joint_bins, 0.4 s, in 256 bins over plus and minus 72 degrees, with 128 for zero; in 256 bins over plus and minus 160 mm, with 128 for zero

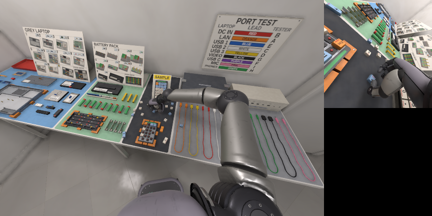R joints 97 30 57 82 -70 -26 -12, 568 -17 21, 0 0 -100, 59 81 0, 15, tips 14 20 91, 14 59 92, 5 36 62, -8 34 55. Torso joints 742. Base. Head -8 52. Camera 126 -12 608, 61 -8 -79, -14 -99 0

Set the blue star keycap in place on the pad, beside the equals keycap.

126 127 128 126 128 129 127 46 128 128 128 128 128 128 128 128 128 128 128 128 128 128 128 128 128 128
